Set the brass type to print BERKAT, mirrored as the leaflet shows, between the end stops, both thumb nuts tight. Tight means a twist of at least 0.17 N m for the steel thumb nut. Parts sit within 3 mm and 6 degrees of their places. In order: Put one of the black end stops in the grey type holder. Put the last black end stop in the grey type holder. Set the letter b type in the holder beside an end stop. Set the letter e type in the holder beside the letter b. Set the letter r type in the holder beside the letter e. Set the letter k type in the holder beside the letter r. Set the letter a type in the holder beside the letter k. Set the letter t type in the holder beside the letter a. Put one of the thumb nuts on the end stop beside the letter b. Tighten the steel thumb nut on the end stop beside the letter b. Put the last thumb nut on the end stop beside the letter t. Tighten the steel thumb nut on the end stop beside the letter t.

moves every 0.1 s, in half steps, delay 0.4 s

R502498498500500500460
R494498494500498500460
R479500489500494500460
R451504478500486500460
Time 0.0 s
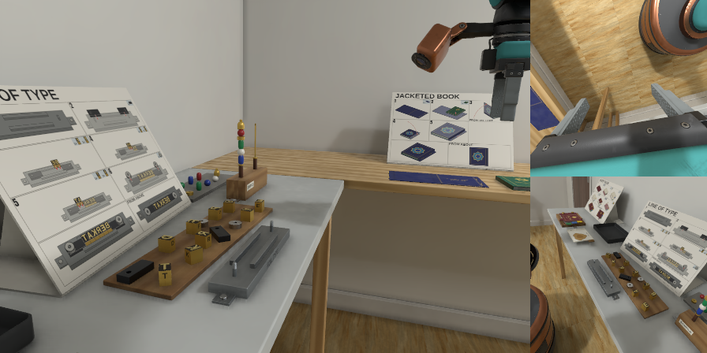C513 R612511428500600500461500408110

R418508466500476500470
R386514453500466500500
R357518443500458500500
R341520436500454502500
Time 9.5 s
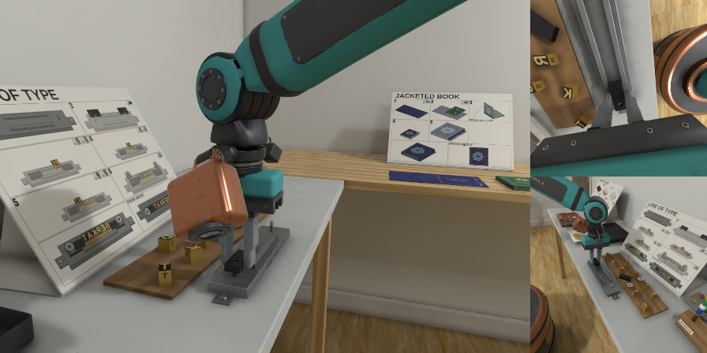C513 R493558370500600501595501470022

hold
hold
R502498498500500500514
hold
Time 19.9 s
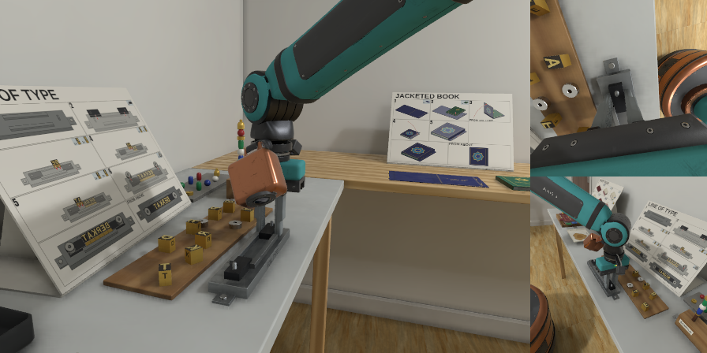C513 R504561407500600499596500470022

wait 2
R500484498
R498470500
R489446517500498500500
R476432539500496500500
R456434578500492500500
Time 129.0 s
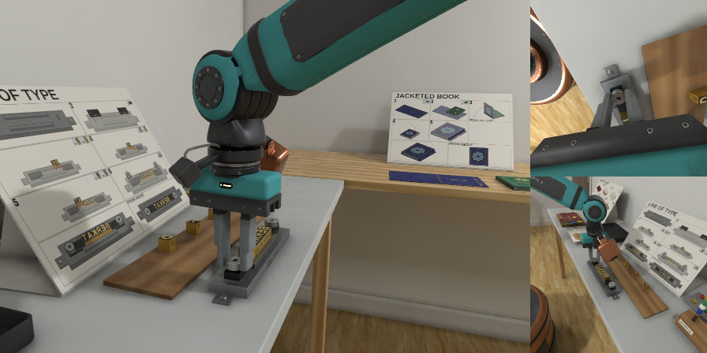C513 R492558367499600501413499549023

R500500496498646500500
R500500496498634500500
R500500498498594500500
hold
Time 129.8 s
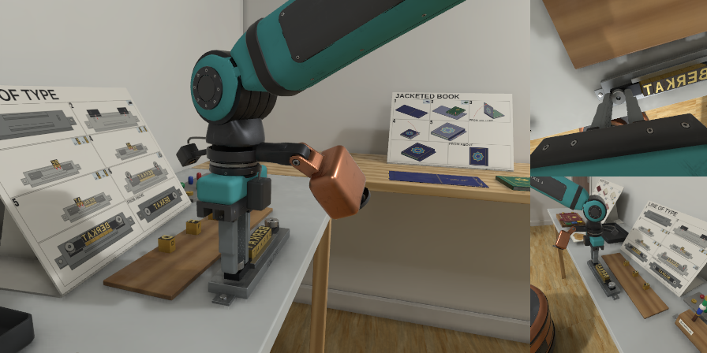C513 R492558367500600501541499591023

R500500498500500500509
R502498498500498500500
R502496498500468502500
R502496498500424502500
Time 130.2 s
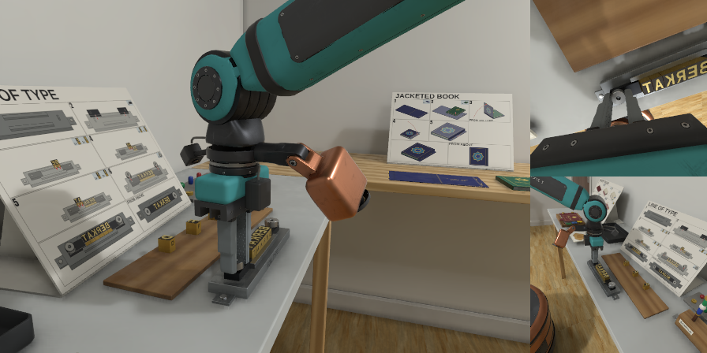C513 R492558367500600500545500589026

R502498498500384500500
R502498500500362500500
R500498500500354500500
R500498500500352500500
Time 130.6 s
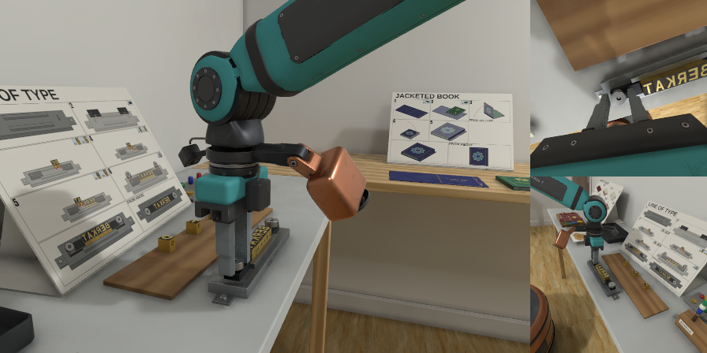C513 R492558367500600500538500592032

R500498498502352500500
R502498498502352500500
R502496498502352500500
R502496498500352500500
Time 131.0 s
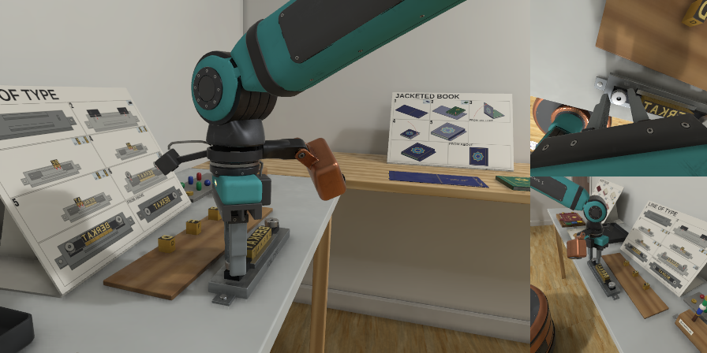C513 R492558367500600500466500594032

R502496498500354502500
R502498498500354502500
R502498500500354502500
R502498500500352500500
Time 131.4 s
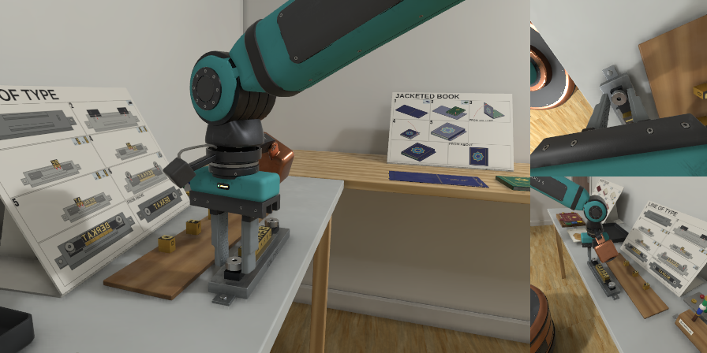C513 R492558367500600500408500539032

R500498500500352500500
R500498498500352500500
R500496498500352502500
R502496498500352502500
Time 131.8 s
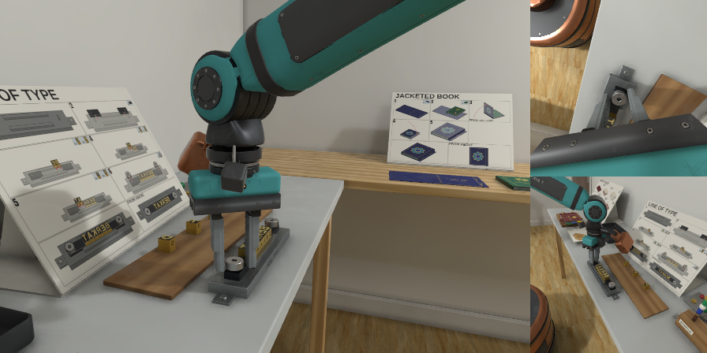C513 R492558367500600500408500460032

R502496500500354500500
R502498500500354500500
R502498500498354498500
R502498498498352500500
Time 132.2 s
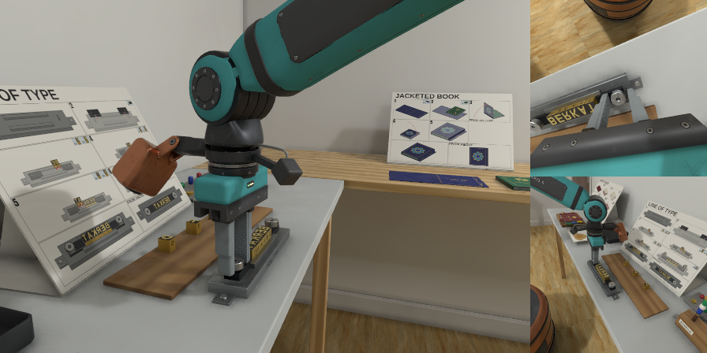C513 R492558367500600501466501406032

R502498498498352500500
R500498498500380500500
R500498500500426500468
hold
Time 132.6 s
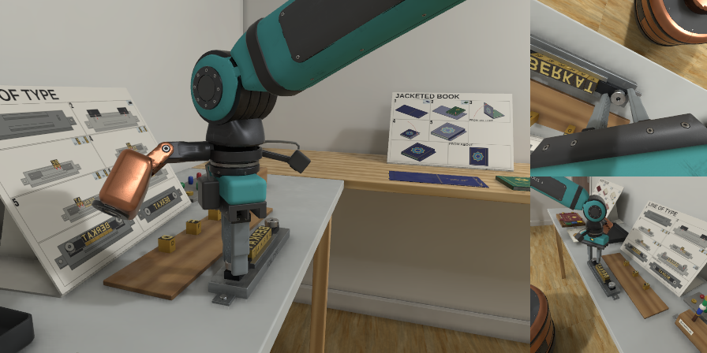C513 R492558367500600501545501411032

hold
R502498498500498498500
hold
R502498498500528500500
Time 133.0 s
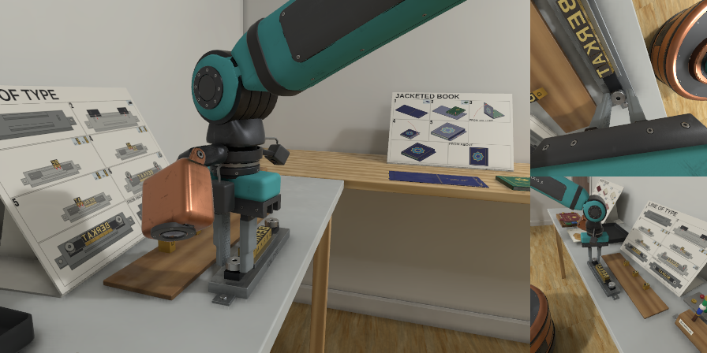C513 R492558367499600500589501454024

R502498498500572500500
R502498498500614500500
R502498498500638500500
R502498498500646500500
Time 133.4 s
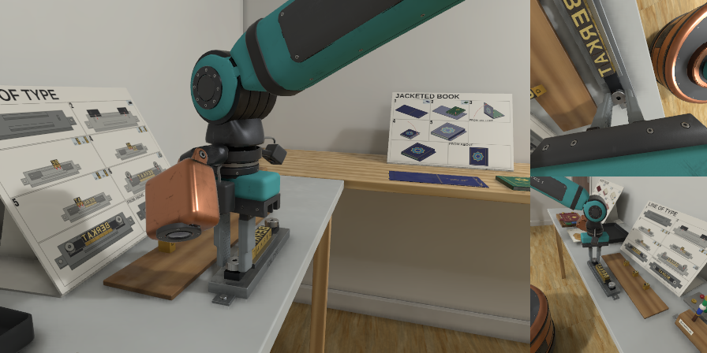C513 R492558367500600500589500455023

R504498498500648500500
R504498498500648500500
R504498498500648500500
R504498498500648500500
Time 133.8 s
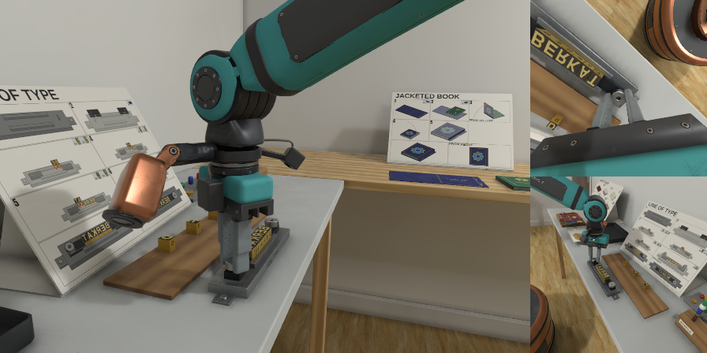C513 R491558367500600500550500413023

R504498498500650500500
R504498498500650500500
R502498498500650500500
R502498498500648500500
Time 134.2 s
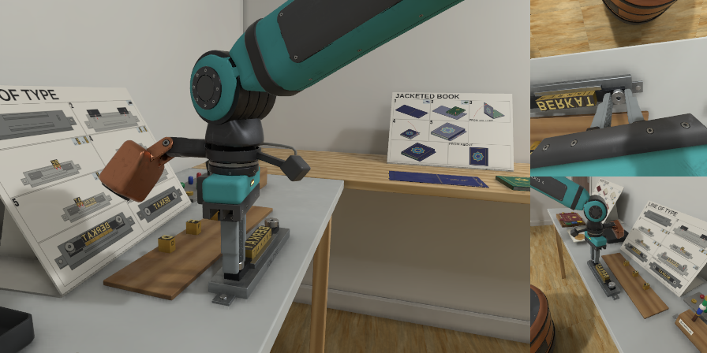C513 R491558367500600500472500404023

R502498498500648500500
R502498498500648500500
R502498498500648498500
R502498498500648498500
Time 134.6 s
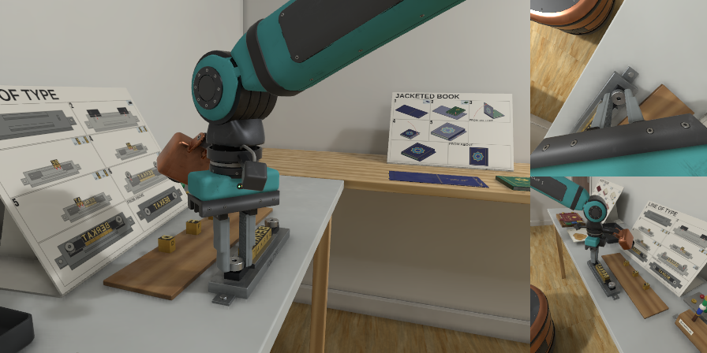C513 R492558367499600500410499456023

R502498498500648498500
R502498498500648500500
R502498498498646500500
R502498498498646500500
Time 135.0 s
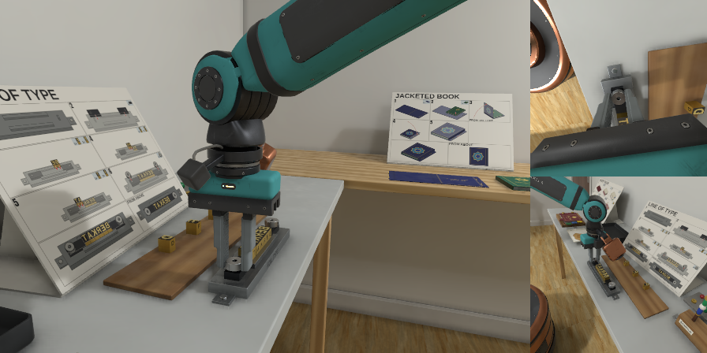C513 R492558367499600500406499535023

R502498498498648500500
R502498498498648500500
R502498498498624500500
R502498498498580500500
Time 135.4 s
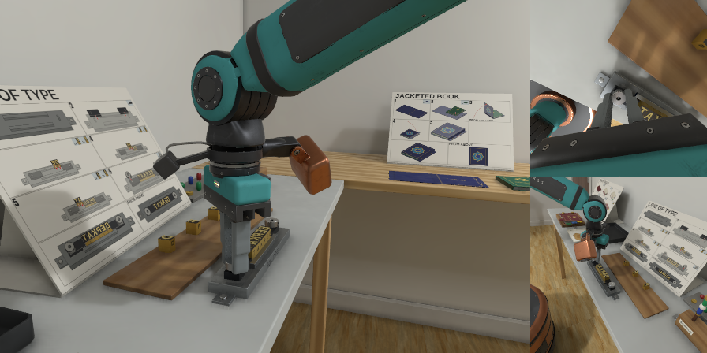C513 R492558367499600501461499592023

hold
hold
hold
hold
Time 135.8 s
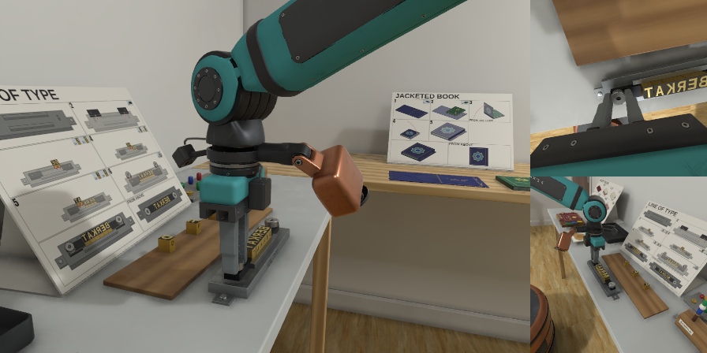C513 R492558367500600501536500593023

R502498498500500500510
hold
hold
hold
R500498498500492500500
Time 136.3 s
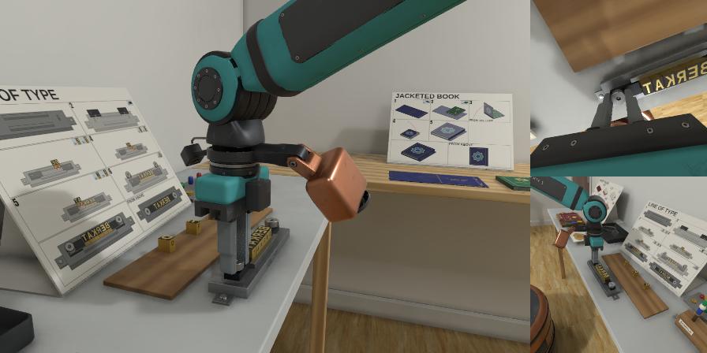C513 R492558367500600500545500589023

R502496498500454500500
R502496498500410500500
R502496498500374500500
R502496500500360500500
R500498500502354500500
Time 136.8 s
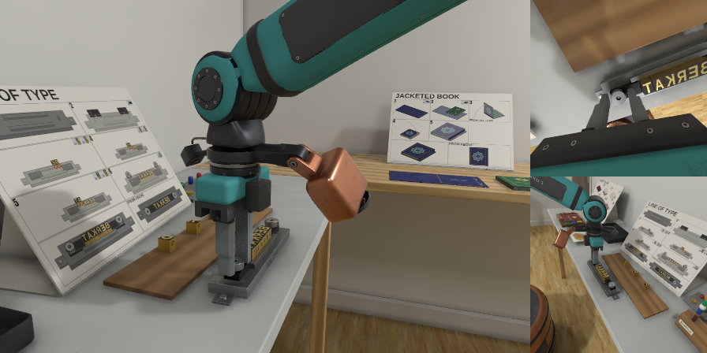C513 R492558367500600500544500590033

R500498500502354500500
R500498498502352500500
R502498498500352500500
R502496498500352500500
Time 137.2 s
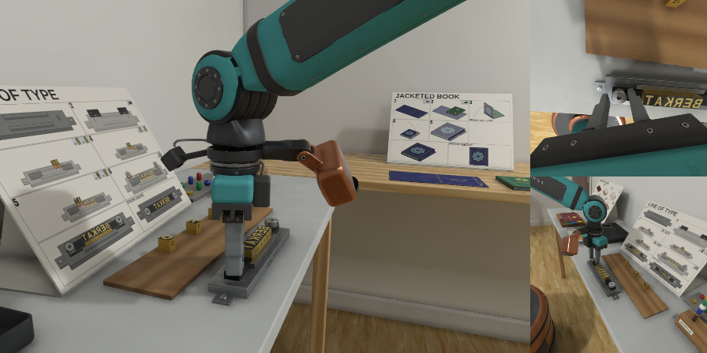C513 R492558367500600500489500599033

R502496498500352502500
R502496500500354502500
R502498500500354502500
R500498500500354502500
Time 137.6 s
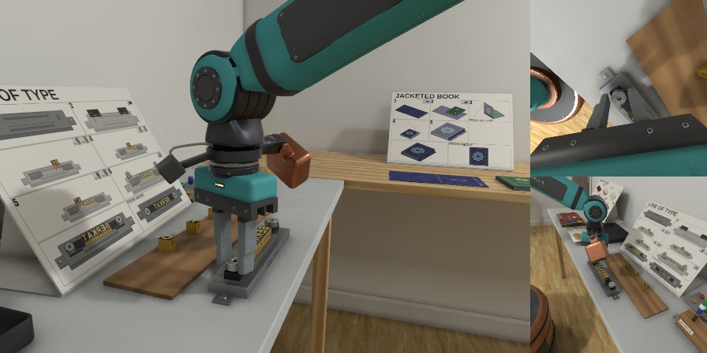C513 R492558367500600500420500561033

R500498498500352502500
R500498498500352502500
R502498498500352500500
R502498500500352500500
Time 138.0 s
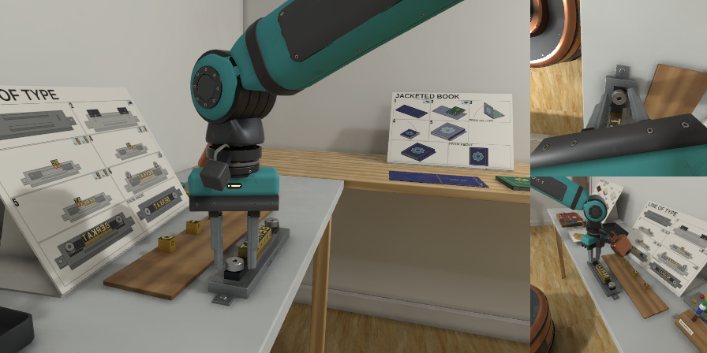C513 R492558367500600500401500484033

R502498500500352500500
R502496500500354500500
R502496498500354500500
R500496498500354500500
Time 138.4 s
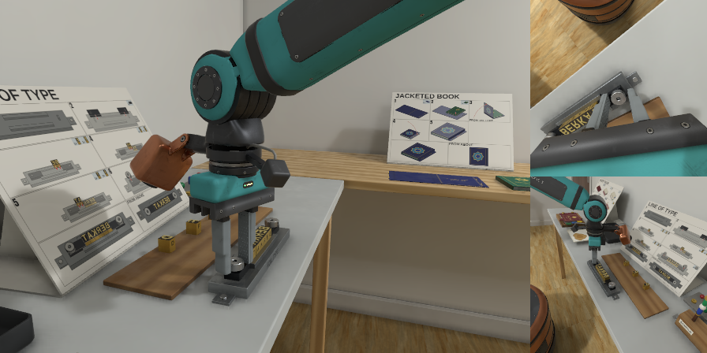C513 R492558367500600500444500417033

R500498498498352500500
R500498500498358500500
R502498500498394500500
R502498500500438500467
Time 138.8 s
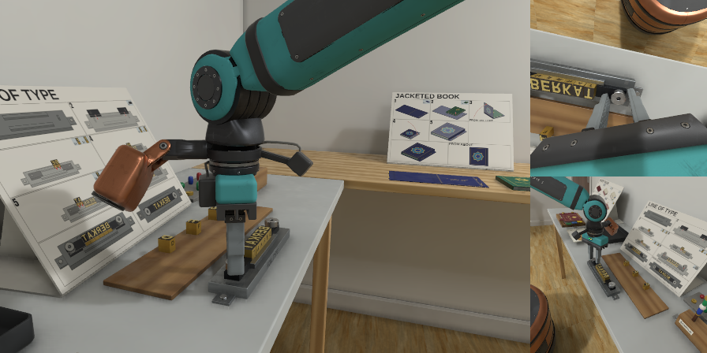C513 R492558367500600501522501403033

R502498498
hold
hold
R502498498500506500500
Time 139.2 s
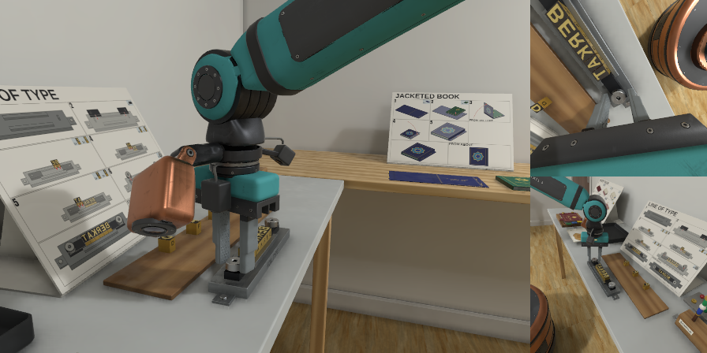C513 R492558367499600500584501446033

R502498498500542500500
R502498498500586500500
R502498498500624500500
R502498498500642500500
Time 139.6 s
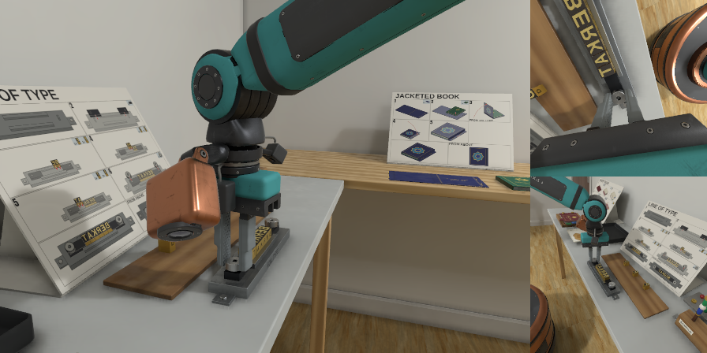C513 R492558367499600500590501456023

R502498498500648500500
R502498498500650500500
R502498498500650500500
R502498498500650500500
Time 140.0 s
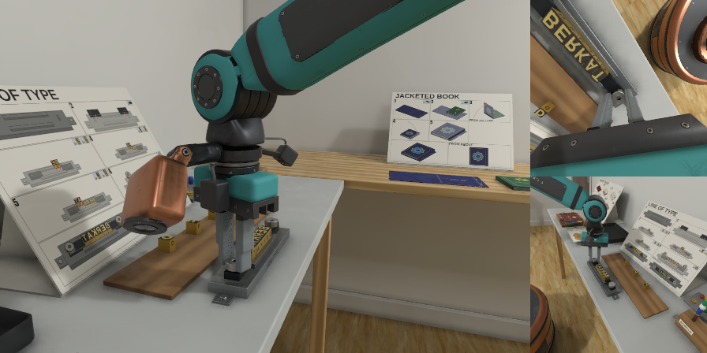C513 R492558367500600500569501428023

R502498498500650500500
R502498498500650500500
R502498498500650500500
R502498498502650500500
